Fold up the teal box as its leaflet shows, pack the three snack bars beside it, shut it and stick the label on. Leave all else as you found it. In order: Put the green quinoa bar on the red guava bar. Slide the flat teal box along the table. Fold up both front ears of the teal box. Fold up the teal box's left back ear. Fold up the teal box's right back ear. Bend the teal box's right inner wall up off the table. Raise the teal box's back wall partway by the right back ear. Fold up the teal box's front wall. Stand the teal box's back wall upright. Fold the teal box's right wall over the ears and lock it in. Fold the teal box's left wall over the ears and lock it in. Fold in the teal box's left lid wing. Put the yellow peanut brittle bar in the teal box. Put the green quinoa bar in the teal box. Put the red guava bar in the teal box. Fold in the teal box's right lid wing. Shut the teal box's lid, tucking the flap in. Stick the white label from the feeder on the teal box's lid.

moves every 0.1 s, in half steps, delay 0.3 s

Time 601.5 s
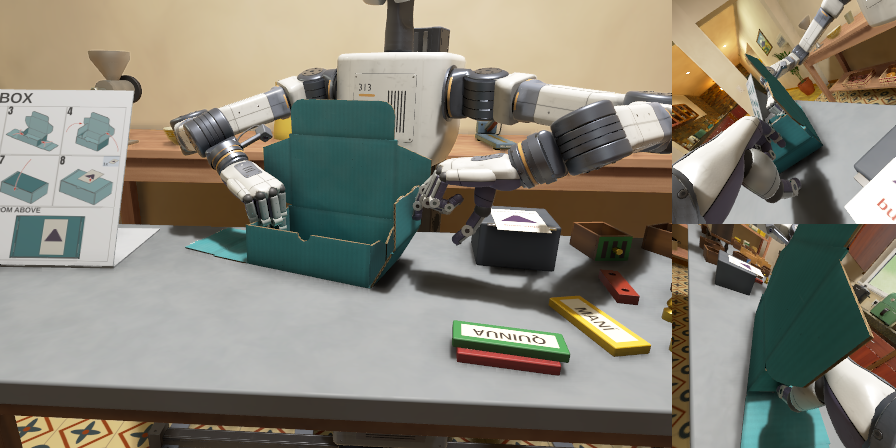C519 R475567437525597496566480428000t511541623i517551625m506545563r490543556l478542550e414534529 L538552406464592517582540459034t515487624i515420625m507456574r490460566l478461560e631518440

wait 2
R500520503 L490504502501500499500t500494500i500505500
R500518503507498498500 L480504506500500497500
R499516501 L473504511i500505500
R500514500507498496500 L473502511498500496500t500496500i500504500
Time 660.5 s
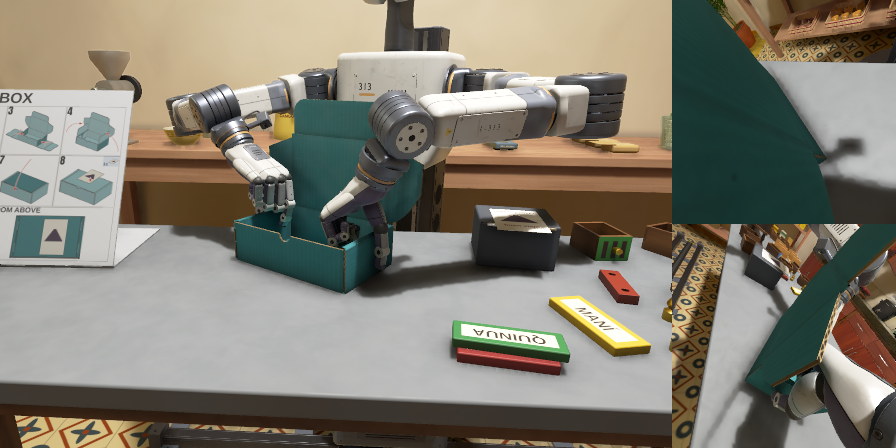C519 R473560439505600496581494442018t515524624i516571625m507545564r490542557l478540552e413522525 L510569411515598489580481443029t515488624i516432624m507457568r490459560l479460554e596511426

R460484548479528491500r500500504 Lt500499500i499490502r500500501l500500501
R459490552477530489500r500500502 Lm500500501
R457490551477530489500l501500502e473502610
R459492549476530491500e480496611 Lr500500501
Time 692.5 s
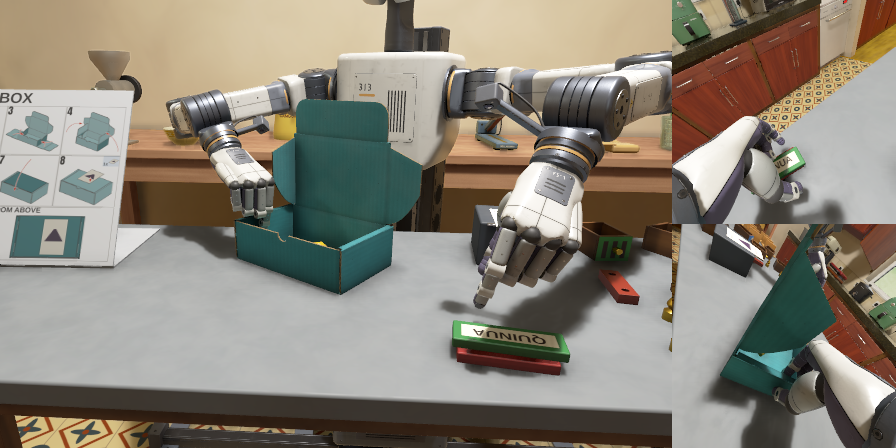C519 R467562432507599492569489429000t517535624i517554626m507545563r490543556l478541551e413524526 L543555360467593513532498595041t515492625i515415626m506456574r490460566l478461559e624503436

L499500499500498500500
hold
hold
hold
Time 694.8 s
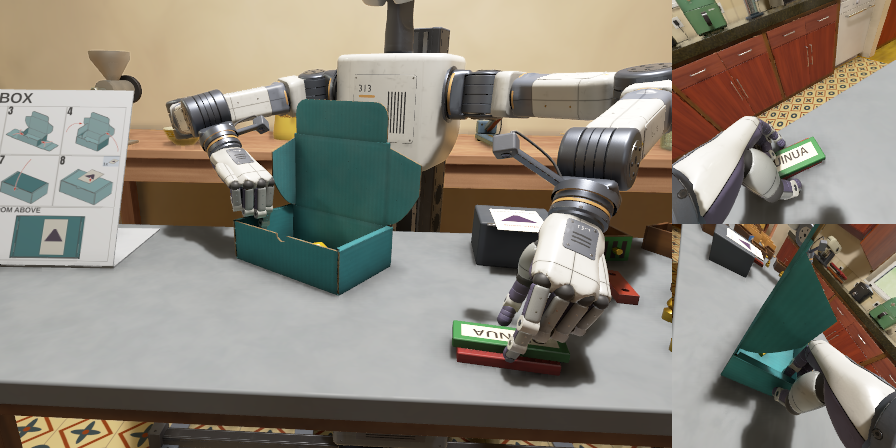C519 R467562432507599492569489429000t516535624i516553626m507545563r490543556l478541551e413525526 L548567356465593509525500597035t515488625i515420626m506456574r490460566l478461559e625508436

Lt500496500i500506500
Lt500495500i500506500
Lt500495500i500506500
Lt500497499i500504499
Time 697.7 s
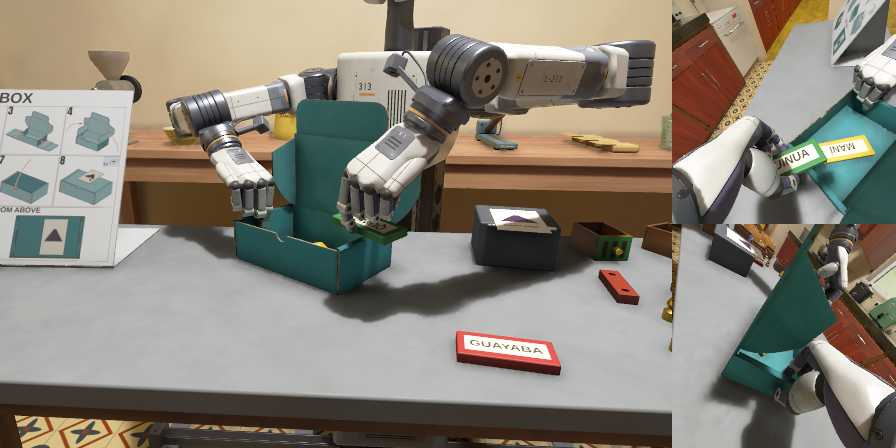C519 R467562432507599492569489429000t516535624i516553626m507545563r490543556l478541551e413524526 L508547395494593537584485552023t515481624i515431625m507455562r490457556l478458551e606500429

L472528581503512500500
L493556560
L499578530
L499578507e501526499
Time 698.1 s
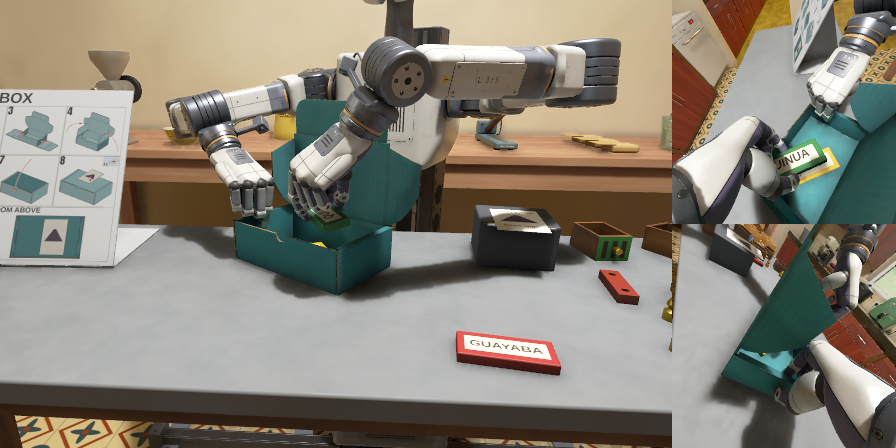C519 R467563432507599492569489429000t516535624i516553626m507545563r490543556l478541551e413524526 L494549411504592540592481535023t515481624i515431625m507455562r490457556l478458551e592500427

L500562500e499522499
L500534500e496512499
hold
hold
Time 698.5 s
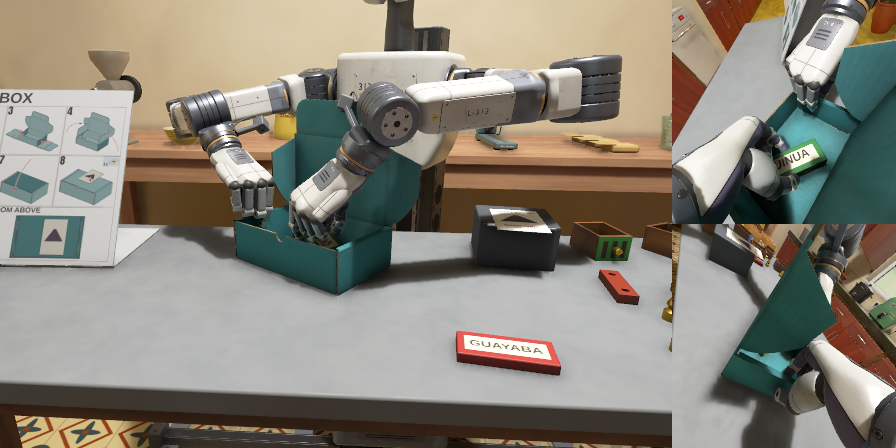C519 R467562432507599492569489429000t516535624i516553626m507545563r490543556l478541551e413524526 L494564417504591540592481534023t515481624i515431625m507455562r490457556l478458551e593506426

hold
L498500496t500488498i501511497
L498498496t500496499i500504499
L498478496t500501500i500499500
L500454494t500503500i500497500
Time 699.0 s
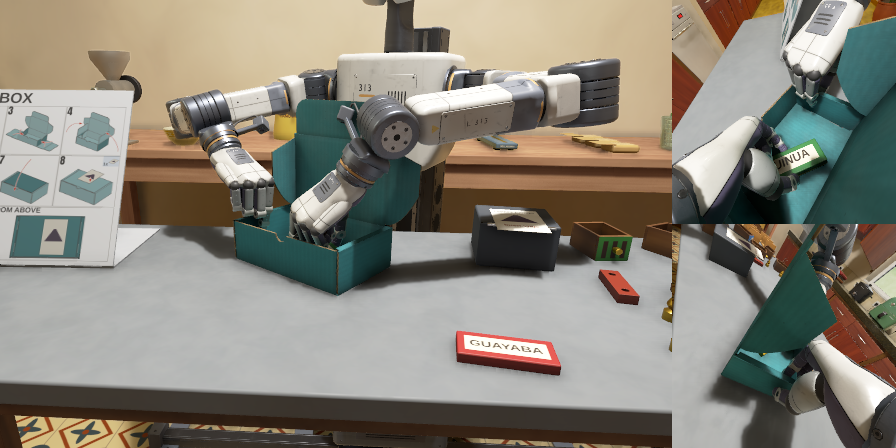C519 R467562432507599492569489429000t516535624i516553626m507545563r490543556l478541551e413524526 L494565417504591540592481534023t515481624i515431625m507455562r490457556l478458551e593506426

L501428487t500505500i500495500
L504416476t500514500i500483500m500501505r500502504l500502504
L509430447499496499500t500510500i500486500m500501506l500501503
L518462423497492500500t500505500m500500506r500502507l501502506e499484501
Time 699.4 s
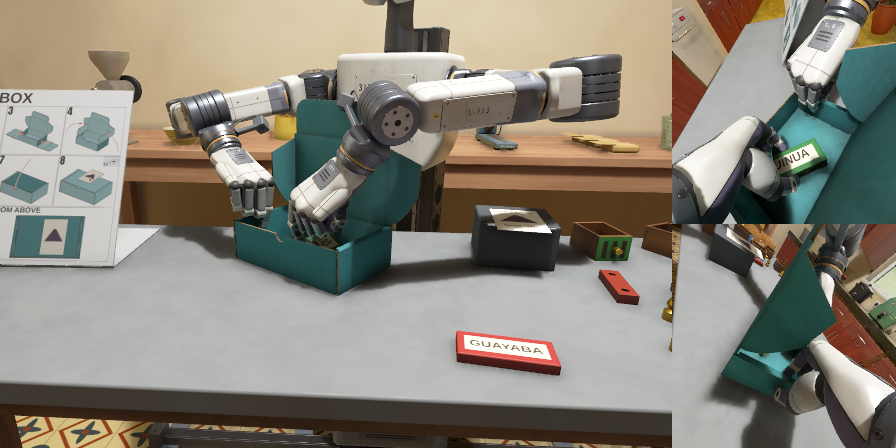C519 R467562432507599492569489429000t516535624i516553626m507545563r490543556l478541551e413524526 L494559417504591540592481534027t515483624i515428625m507455562r490457556l478458551e593505426

L547488415497480503500i500498500m500500506r500500504l501501503e530492504
L576498420496470504500m500500505r500500502l500500502e565496510
L593502426496464504500t500499500m500501504r500500502l500500502e584504516
L592502430494464506500m500500503e577500518
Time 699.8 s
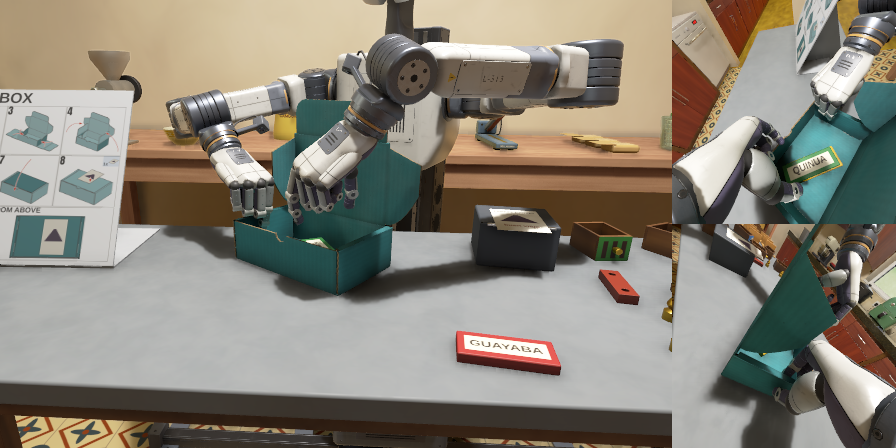C519 R467563432507599492569489429000t516535624i516553626m507545563r490543556l478541551e413524526 L498547403501592539590482540043t515493624i515414625m507456570r490459562l479461556e595500427

L585508431493462504500r500500502
L580512430493462504500r500500502l500500502
L575518430496462504500
L569522430496462504500l501500501
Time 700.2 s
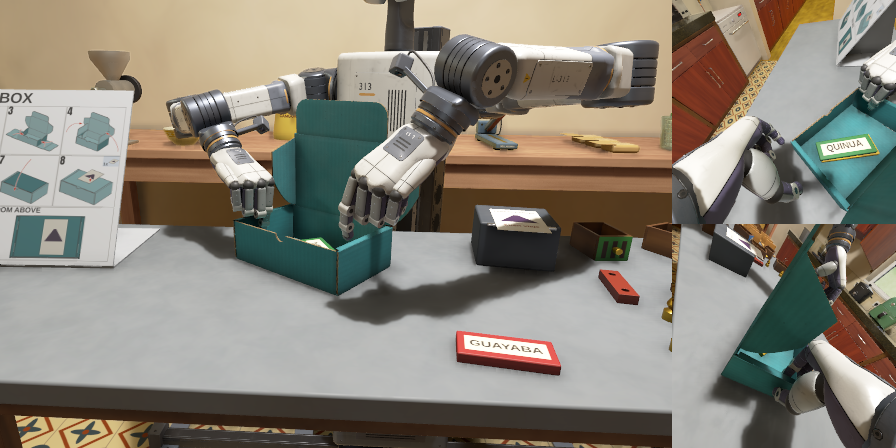C519 R467563432507599492569489429000t516535624i516553626m507545563r490543556l478541551e413524526 L514547390489593535579487560042t515492624i515414626m507456574r490459564l478461558e607500429

L563526433493460504500r500501501
L559528432493460504500e529502513
L558530434494460506500
L556528432494460506500
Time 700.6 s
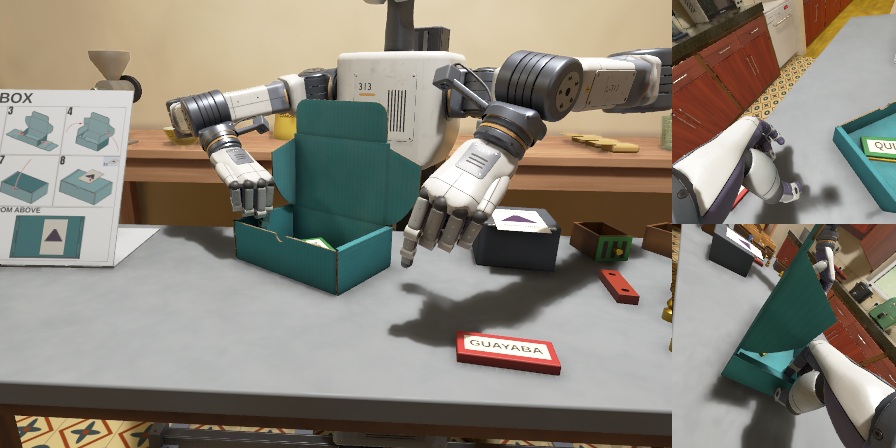C519 R467562432507599492569489429000t516535624i516553626m507545563r490543556l478541551e413524526 L529550376477594527560492580042t515492624i515414626m507456574r490459565l479461559e618502433

L555530434493462504500
L551528438493464504500
L533520460496476502500
L514508483
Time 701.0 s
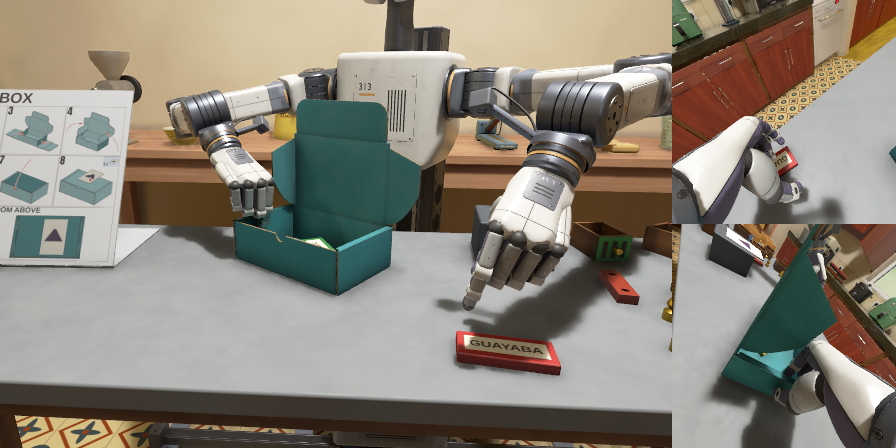C519 R467562432507599492569489429000t516535624i516553626m507545563r490543556l478541551e413524526 L542557360467593513532498595042t515492624i515414626m507456574r490460566l479461559e624504435

hold
L497500500500500500500
hold
hold
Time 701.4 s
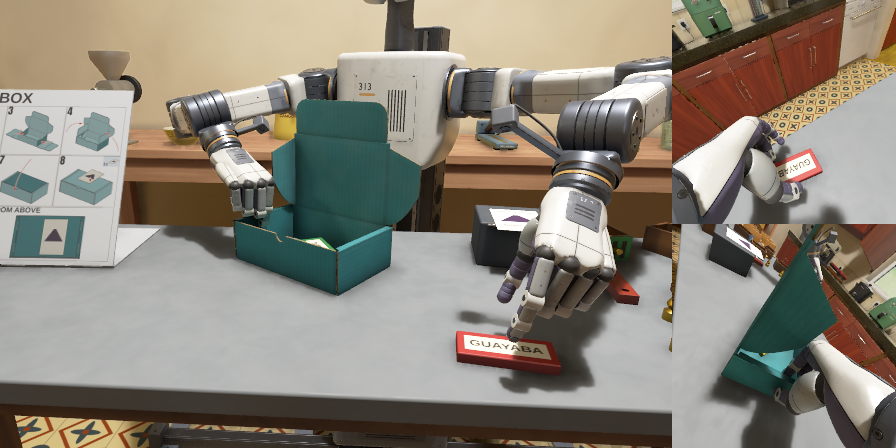C519 R467562432507599492569489429000t516535624i516553626m507545563r490543556l478541551e413524526 L547559354465593508522500598042t515492624i515414626m507456574r490460566l479461559e624505436

hold
L501522499
L501542499
L501554499
L500550500e494510497
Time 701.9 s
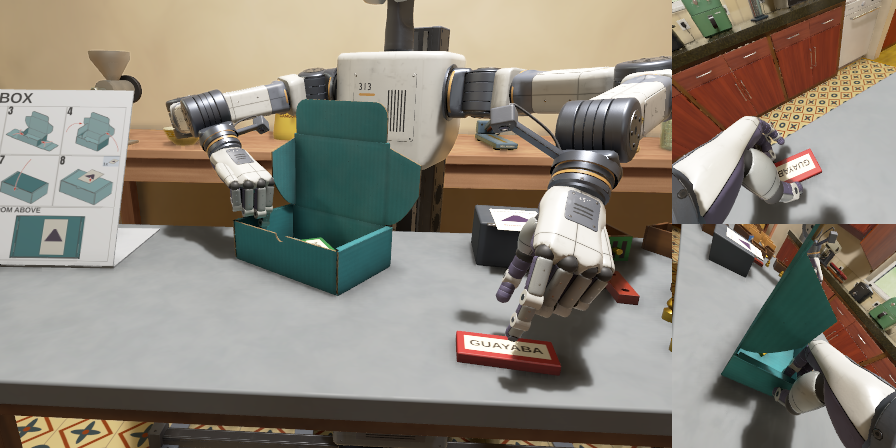C519 R467562432507599492569489429000t516535624i516553626m507545563r490543556l478541551e413524526 L546559355465593508522500598042t515492624i515414626m507456574r490460566l479461559e624505436

L500534500
hold
hold
hold
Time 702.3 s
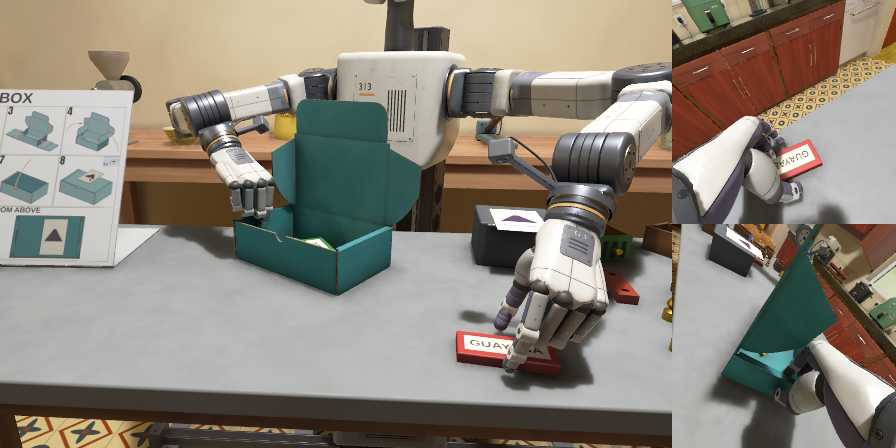C519 R467562432507599492569489429000t516535624i516553626m507545563r490543556l478541551e413524526 L547569355465593508522500598042t515492624i515414626m507456574r490460566l479461559e624508435

Lt500496500i500504500
hold
Lt500496500i500504500
Lt500496500i500505500
hold
Lt500497500i500505500
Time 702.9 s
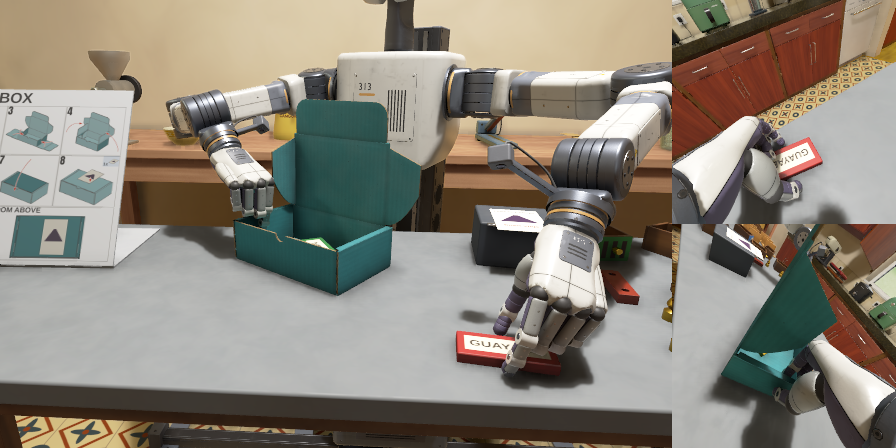C519 R467562432507599492569489429000t516535624i516553626m507545563r490543556l478541551e413524526 L547570355465593508522500598038t515490624i515417626m507456574r490460566l479461559e623508435

Lt500497500i500505500
Lt500496500i500506500
Lt500496500i500506500
Lt501500500i500502500
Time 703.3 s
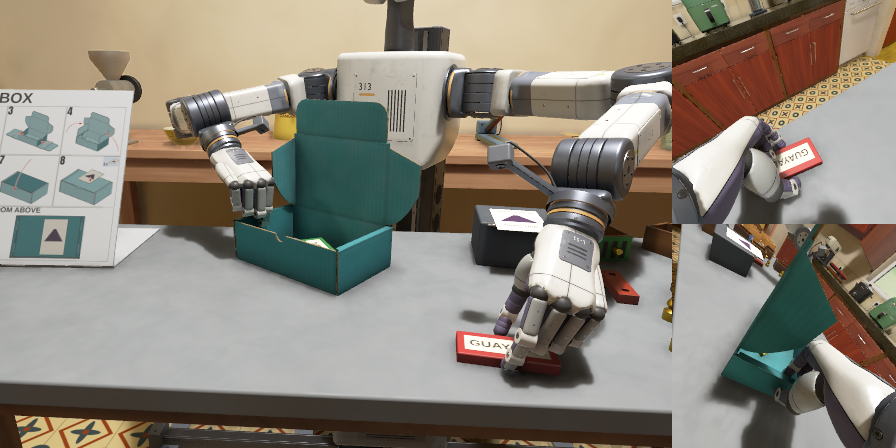C519 R467562432507599492569489429000t516535624i516553626m507545563r490543556l478541551e413524526 L547570355465593508522500598032t515486624i515422626m507456574r490460566l479461559e623508435

Lt501494499i501506499m500500499r500500499
Lt501488499i502511498m500500497r500500497l500500497
Lt501485498i502514497
Lm500500497r500500497
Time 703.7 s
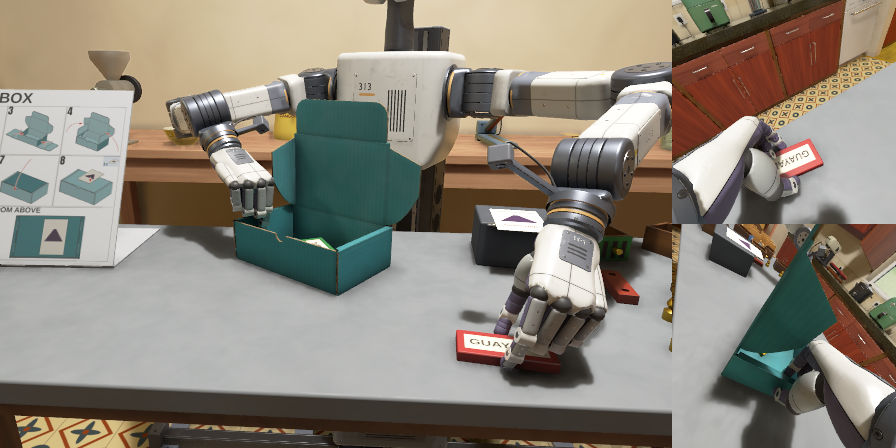C519 R467562432507599492569489429000t516535624i516553626m507545563r490543556l478541551e413524526 L547570355465593508522500598029t515485624i515425626m507456574r490460566l479461559e623508435

Lt500485497i501516496m500500497r500500497l501500498
Li501516497m500500497r500500497l501499498
Lm500500497r500500497l501499498
Li502515497m500500497r500500497l500500498
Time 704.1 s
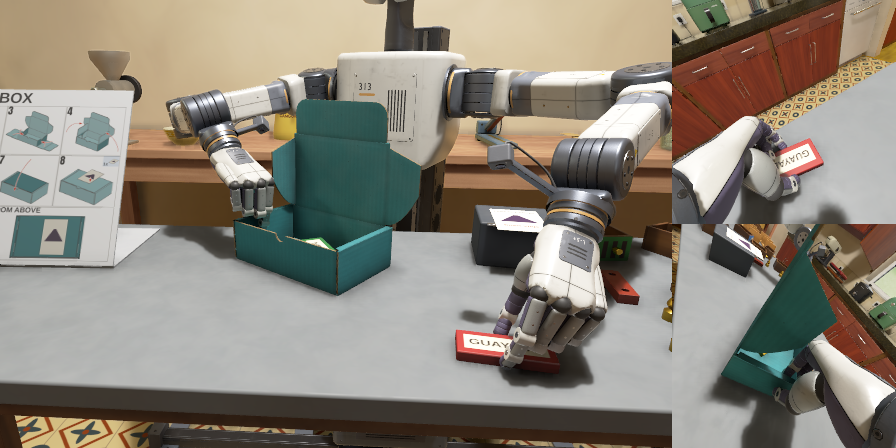C519 R467562432507599492569489429000t516535624i516553626m507545563r490543556l478541551e413524526 L547570355465593508522500598026t515483624i515427625m507456571r490460563l479460557e623508435

L496486502
L492460506501504499500m500500497r500499497l500500498
L479444519501512499500
L463450539503526497500m500500497l500499498
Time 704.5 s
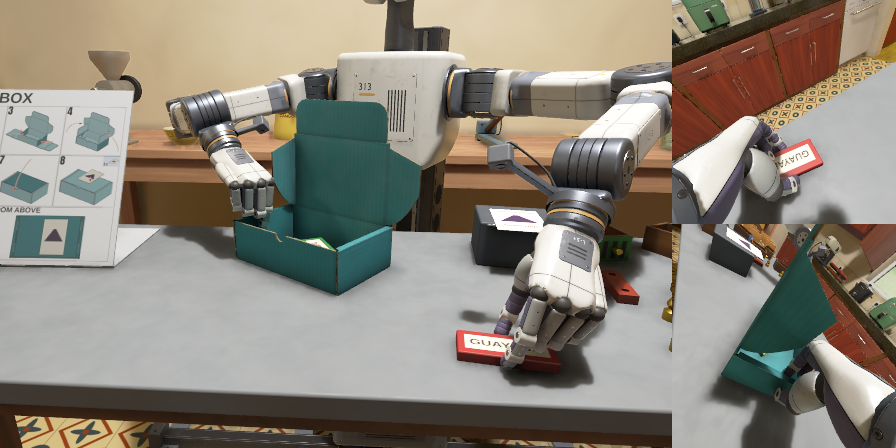C519 R467563432507599492569489429000t516535624i516553626m507545563r490543556l478541551e413524526 L547569355465593508522500598026t515483624i514427625m507456567r490460559l479460554e623507435

L448460552506534494500
L443466557507538496500m500499498r499499499l500499499
L438464560507540496500e480486492
Rt502521492 L441466559507540496500e474482489
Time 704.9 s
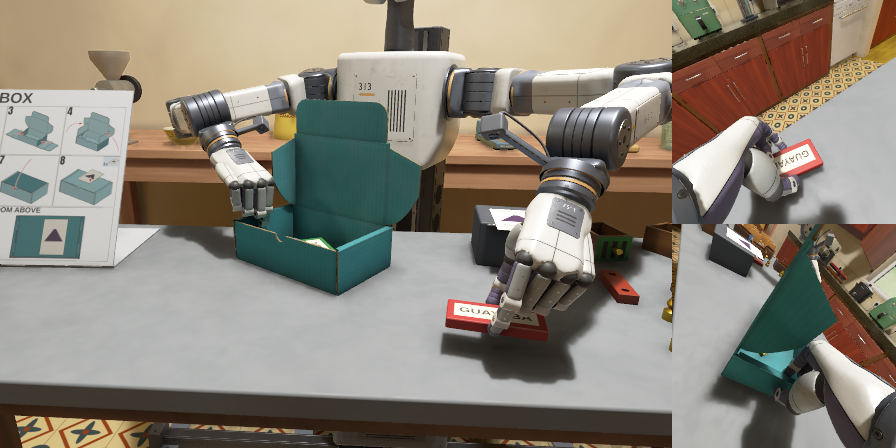C519 R467562432507599492569489429000t516535624i516553626m507545563r490543556l478541551e413524526 L543561359467594512531499595026t515483624i514427625m507456565r491459557l479460552e624505435

L436466561506538494500r500498499
L436472561506538494500
L429476563507538496500
L427482563507538496500
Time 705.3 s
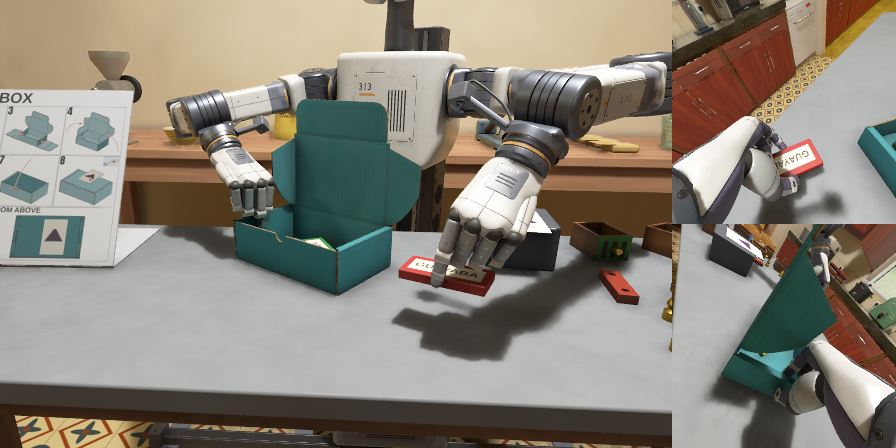C519 R467562432507599492569489429000t516535624i516553626m507545563r490543556l478541551e413524526 L531553372475594524555493583027t515483624i514427625m507455563r490459556l478459551e620503434

L420488564507538496500e442492483
L414492567506538494500e433492483
L410498569506536494500e420492482
L410500569507536496500e419496486
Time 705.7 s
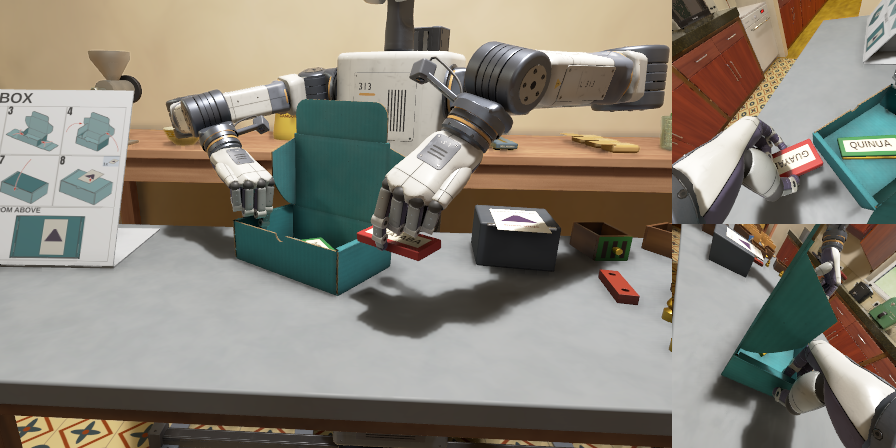C519 R467563432507599492569489429000t515535624i516553626m507545563r490543556l478541551e413524526 L516548387488593534577487562027t515483624i514427625m507455563r490457556l478459551e608501429

L423504575506530497500
L445510586503522497500
L472530578501512499500
L491556555
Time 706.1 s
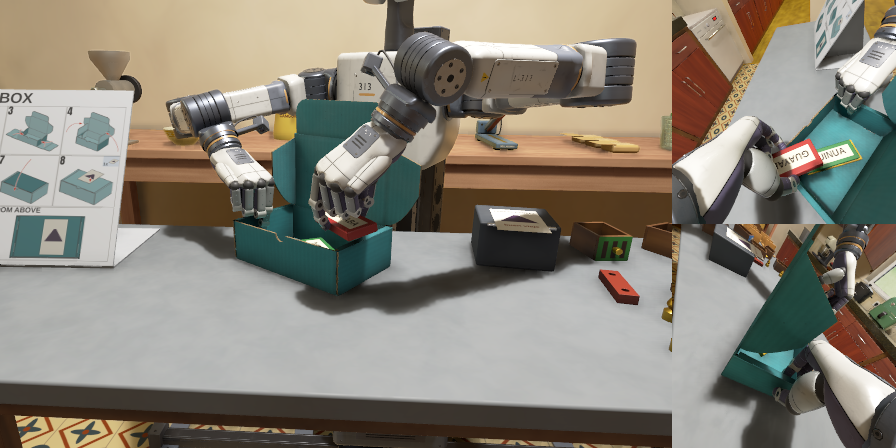C519 R467562432507599492569489429000t515535624i516553626m507545563r490543556l478541551e413524526 L498547402501592539590482540027t515483624i514427625m507455563r490457556l478459551e593500427

L499570527
L502564510
L501544501e499514499
L499522499
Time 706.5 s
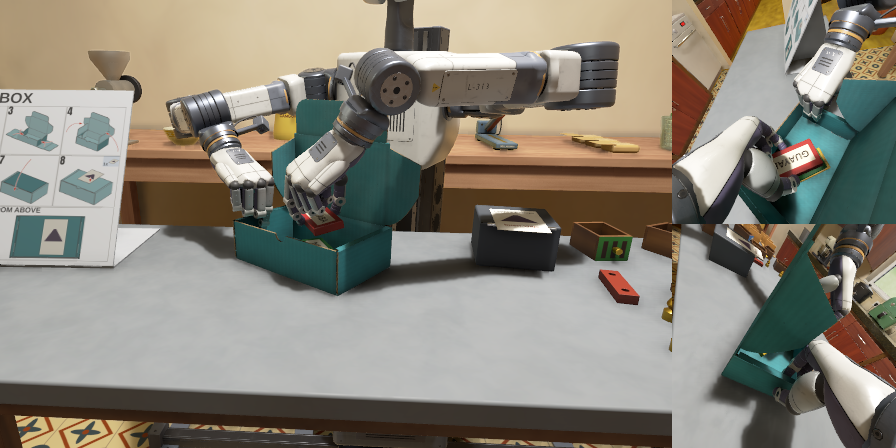C519 R467562432507599492569489429000t515535624i516553626m507545563r490543556l478541551e413524526 L493553415505592539593481532027t515483624i515427625m507455563r490457556l478459551e592502426

hold
hold
hold
Rt505532485i507468481 L500502497t501492499i501508499
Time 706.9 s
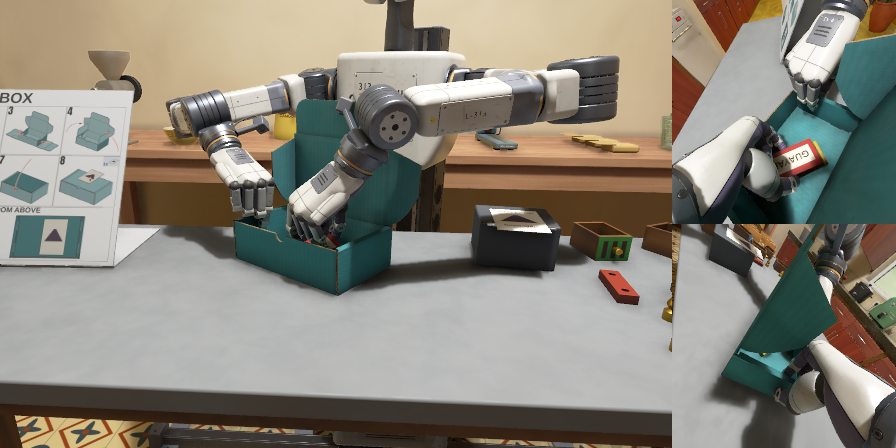C519 R467563432507599492569489429000t515535624i516553626m507545563r490543556l478541551e413524526 L493562417505592540593481532027t515483624i515427625m507455563r490457556l478459551e592505426

Rt506539479i509462475 L498500496t500501500i500501500
Rt506540478i509460474 L498482493t500502500i500498500
L498460490t500504500i500496500
L498436482t500509500i500488500m500501503r500501502l500501502
L502426469t500509500i500488500m500501507r500504503l501503503
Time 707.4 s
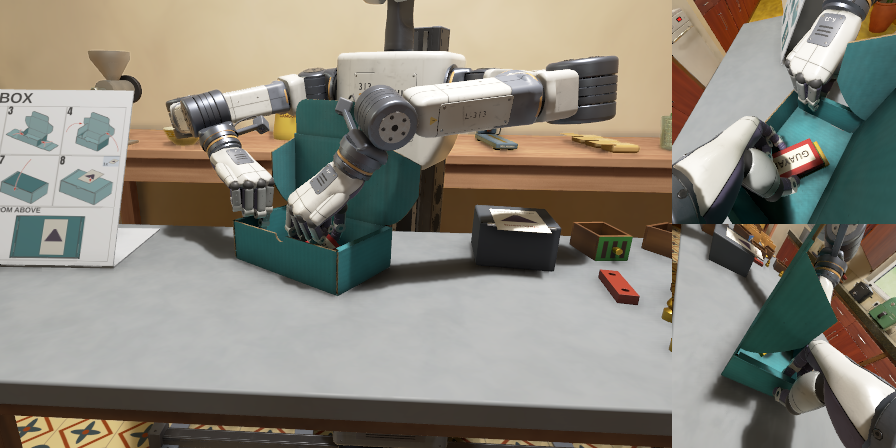C519 R467563432507599492569489429000t515535624i516553625m507545563r490543556l478541551e413524526 L493562416505592540593481533029t515484624i514426626m507455563r490457556l478459551e592505426

R499510499 L512438450494502503500t500505500i500492500m500502507r500502506l500502505e500472503
L524462440489502509500m500501507r500501504l500501503
R499514499 L544476448481504515500m500500505r500500503l500500502
R499516499t506538479i509459473 L561478465474504519500i501501500r500500502l501500502
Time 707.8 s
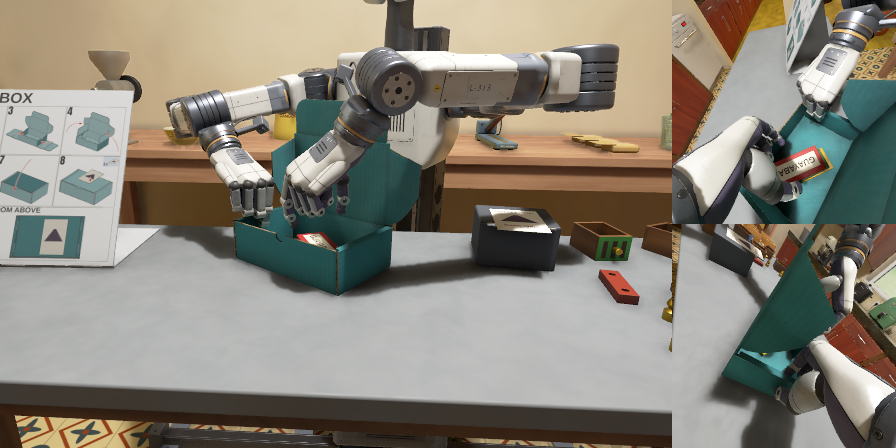C519 R467563432507599492569489429000t515536623i516554626m507545563r490543556l478541551e413524526 L493549412504592539593482533042t515493624i514414626m507456567r490460558l479461553e591501426

R500518500 L572478474469504521500r500500502
R500522500 L572478474468506522500m500500501r500500502
R499524499 L570480473469506521500r500500502l500500502
R499526499 L570482476471506522500r500500502e590512536
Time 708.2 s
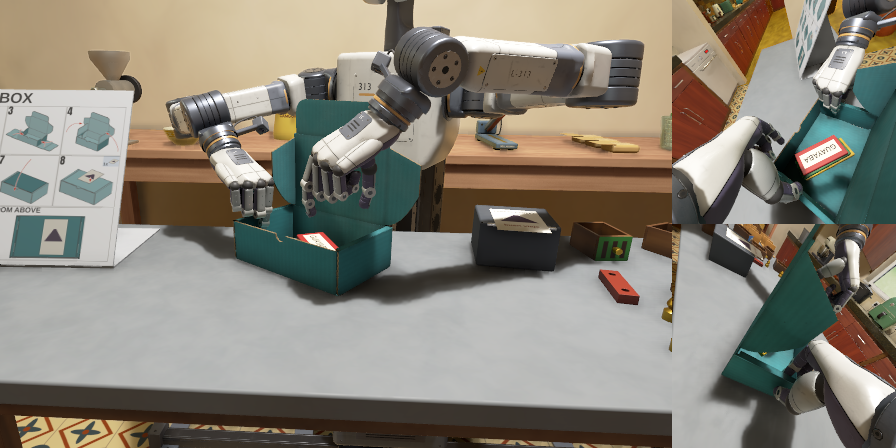C519 R467563432507599492569489429000t515536623i516554626m507545563r490543556l478541551e413524526 L505543401493597522595500531042t515493624i515414626m507456573r490460563l479461557e606501429

R499528499 L569486483472504520500r500500502
R499530499 L565488493478504518500l500500501
L556496517486504512500
R499530499 L548504537492502506500
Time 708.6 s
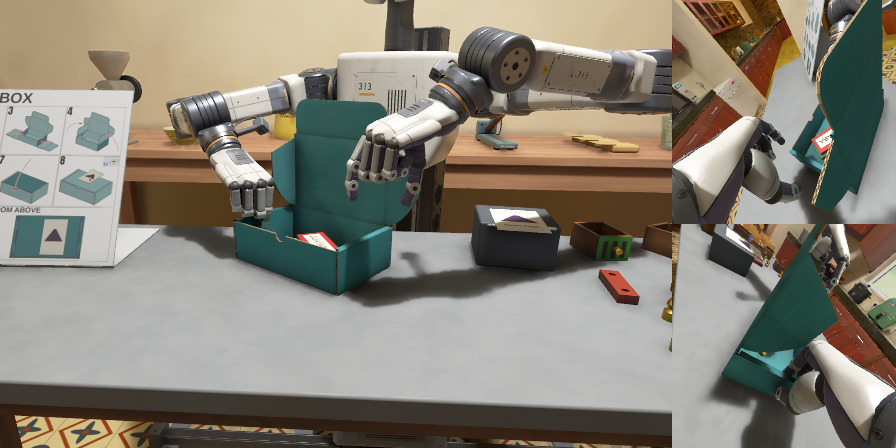C519 R467563432507599491569488429000t515537623i516554626m507545563r490543556l478541551e413525526 L517539397480598503595518526042t515493624i515414626m507457574r490460565l478461559e620503434

L531508549
L510508548
L484508537
L467506523
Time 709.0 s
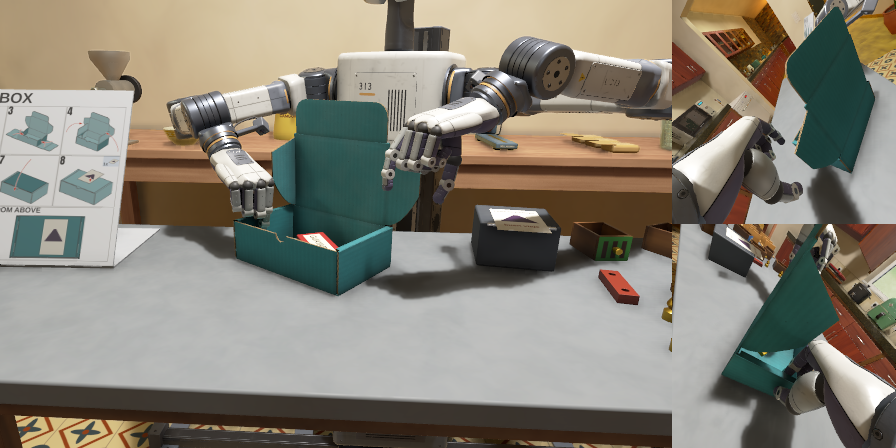C519 R467563432507599491569488429000t515537623i516554626m507545563r490543556l478541551e413525526 L528538402473596493593528522042t515493624i515414626m507457574r490460566l478461559e636505443

L461504509503502500500
L463502498503504500500
L470502485500508500500
L471504475501512501500e470494480
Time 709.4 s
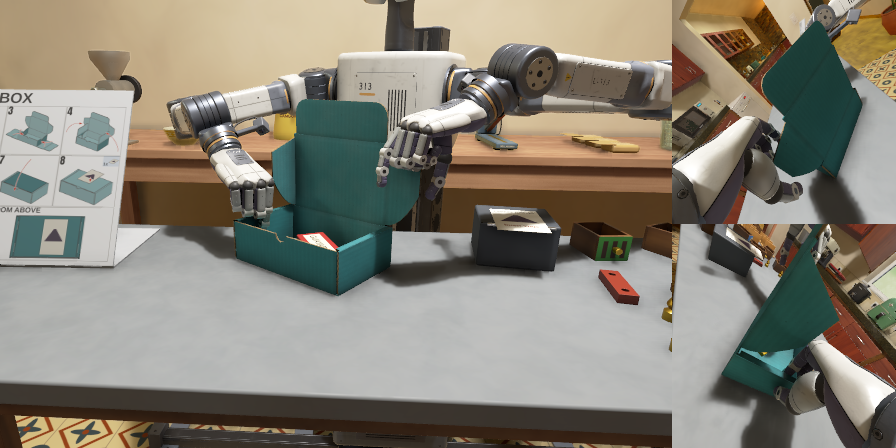C519 R467563432507599491569488429000t515537623i516554626m507545563r490543556l478541551e413525526 L525538409473596494594528522042t515493624i515414626m507457574r490460566l478461559e638506445

L470506474503516503500
L467506474503520503500t501498500
L464508480506524503500
L464508485509524503500
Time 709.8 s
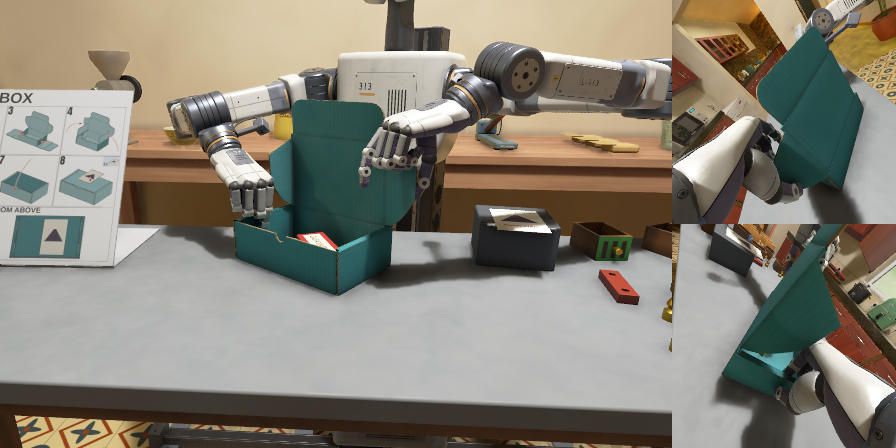C519 R467563432507599491569488429000t515537623i516554626m507545563r490543556l478541551e413525526 L519538407472596496595528516044t514494624i515414626m507457574r490460566l478461559e632505440

L474508492507516501500t502494501
L484506496t502493501
hold
Lt503493501
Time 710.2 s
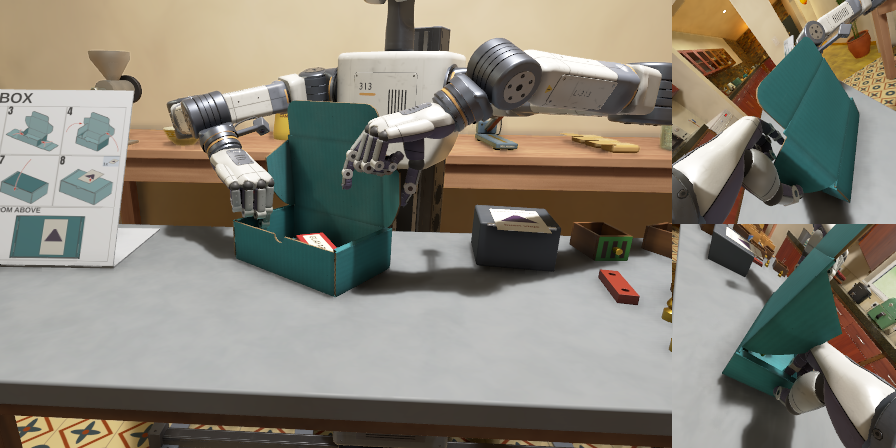C519 R467563432507599491569488428000t515537623i516554626m507545563r490543556l478541551e413525526 L513539404471595505596529502045t514496624i515414626m507457574r490460566l478461559e623507435

Lt503494500
hold
Lt504495500
hold
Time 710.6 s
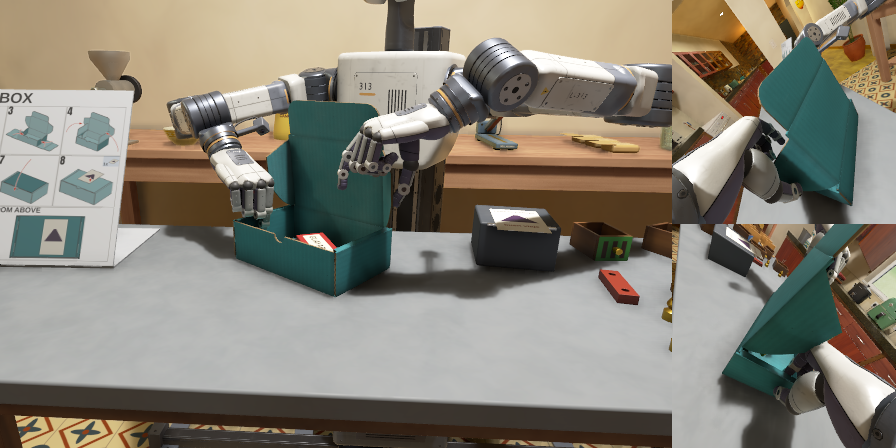C519 R467563432507599491569488428000t515537623i516554626m507545563r490543556l478541551e413525526 L512539404471595505596529501042t513493625i515414626m507457574r490460566l478461559e622507434

L496504499501502501500t504496500
R497536500 L482504502504514501500
R499542499 L465502505510526501500
R499544499 L454502514513534501500t504496500
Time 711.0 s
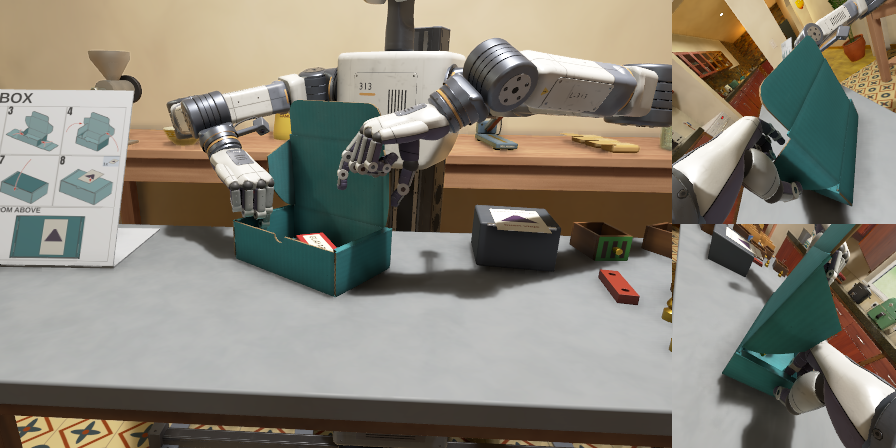C519 R467563432507599491569488428000t515537623i516554626m507545563r490543556l478541551e413525526 L512539404470595505596530501041t514492624i515414626m507457574r490460566l478461559e622508434

L455500524516536501500
R500544500506504500500 L464500532514536500500t503497500
R500544500506508500500 L471498536514534500500e450504486
R499544501504510501500 L480498539511530500500
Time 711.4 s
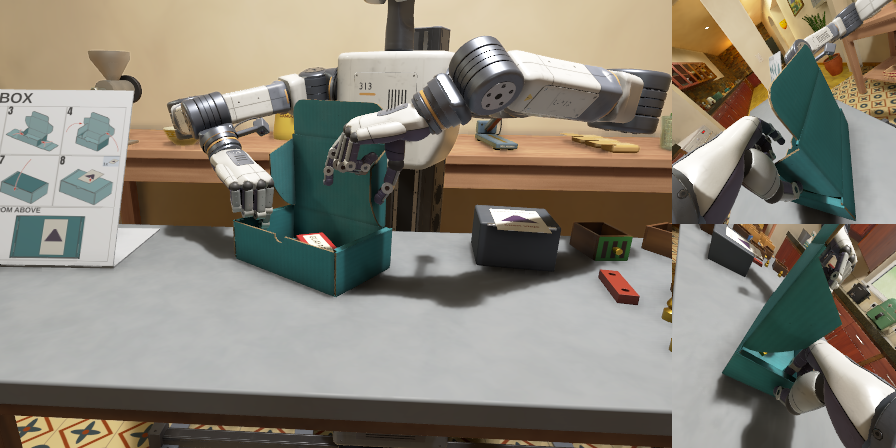C519 R467563432507599490569488428000t515537623i516554626m507545563r490543556l478541551e413525526 L506538407471594516594531485041t516491624i515414626m507457574r490460566l478461559e614510431

R500544500504510501500 L488496538511526500500t501497500
R500544500506508500500 L497498535510522498500
L502502532507516498500
L509504528504508498500t501496500
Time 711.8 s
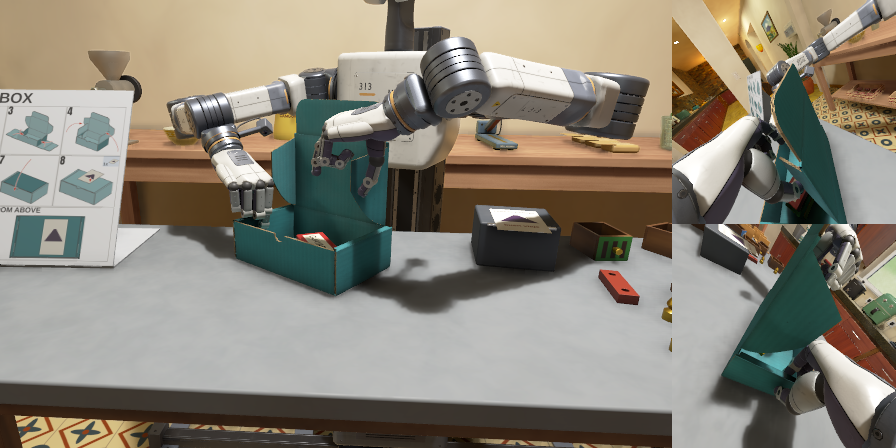C519 R467563432507599490565488425000t514537623i516554626m507545563r490543556l478541551e412525527 L502537416477592530588533467042t516492624i515414626m507457574r490460566l478461559e604511428

R497544500504500501500 L513506524
L516506518
L517506514501500499500t501496500
L511506505
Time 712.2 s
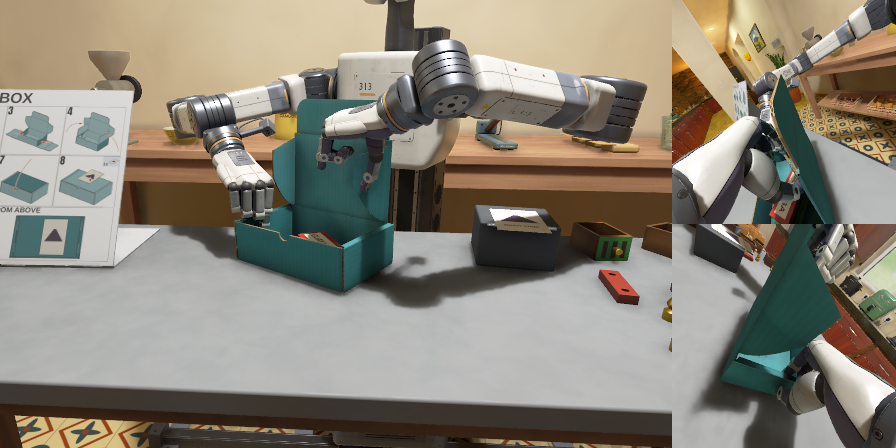C519 R468563432507599490563487423000t513538622i516555626m507545563r490543556l478541551e412525527 L504537425480591536585534459042t515493624i515414626m507457574r490460566l478461559e604513428

hold
R496542502 L498504496
Lt502500500
hold
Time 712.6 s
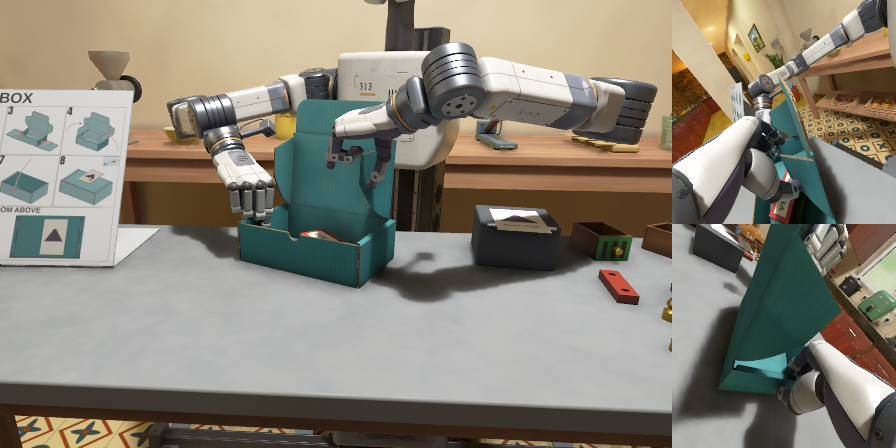C519 R468563432507599489563487423000t511539622i517555626m507545563r490543556l478541551e412525527 L507537427481591536585534459039t515490624i515414626m507457574r490460566l478461559e608513429

Lt503501500
hold
L494506492
Lt501500500e496496499
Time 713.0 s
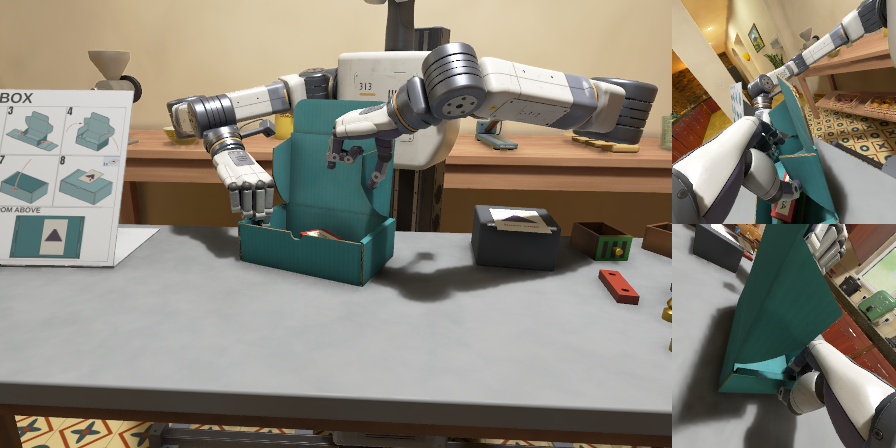C519 R468563432507599489563487423000t511539622i517555626m507545563r490543556l478541551e412525527 L507537427481591536585534459040t516491624i515414626m507457574r490460566l478461559e608513429

L494506492t501500500
hold
hold
Lt500500501
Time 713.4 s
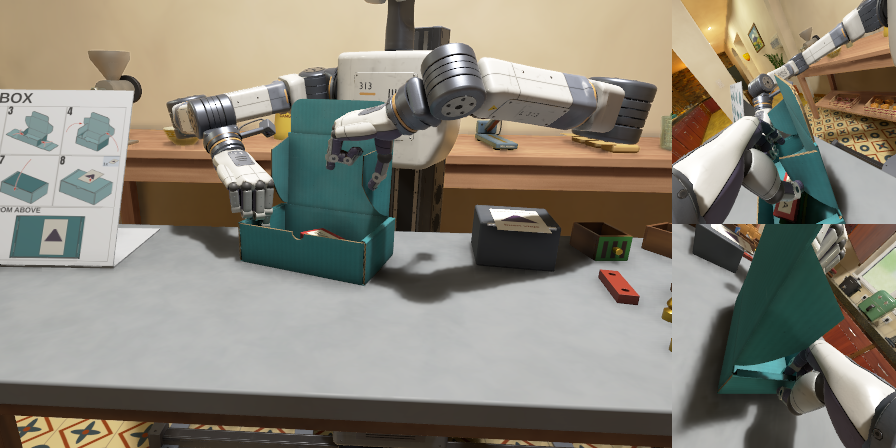C519 R468563432507599489562487423000t511539622i517555626m507545563r490543556l478541551e412525527 L506537427481591536585534459041t517492624i515414626m507457574r490460566l478461559e608513429

Rt509533483i508460475 L496504493
Rt508527488i507466481 L485502483
R497538503t507522491i505470485 L477500469
R497528503t507519493i505474488 L475496448t500499500
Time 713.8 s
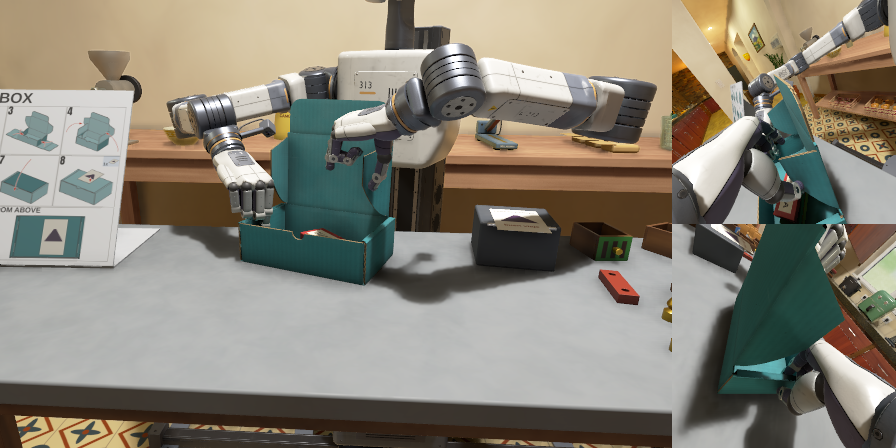C519 R468563432507599489562487423000t510539622i517555626m507545563r490543556l478541551e412524527 L506538426481591536585534459042t518493625i515414626m507457574r490460566l478461559e607513429

R496518502t507517494i504476489 L482496438
R497518503t507515495i504478490 L490498455t499499500e473490494
R497518503t506515495i504479491 L497500480t498499500
Rt505514496i503481492 Lt498500500
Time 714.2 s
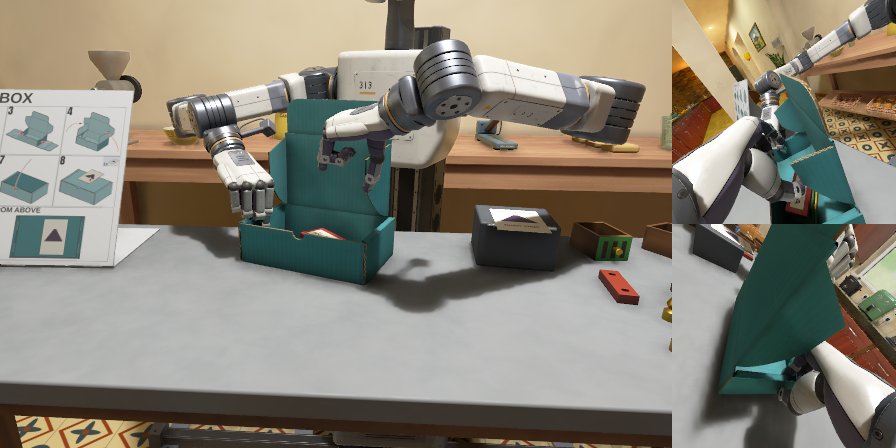C519 R468563432507599490563488423000t510538622i516555626m507545563r490543556l478541551e412524527 L503537419481591536585534460043t518493625i515414626m507457574r490460566l478461559e602513428

Ri503482493
Rt506514496
Rt505513496i502483493
hold
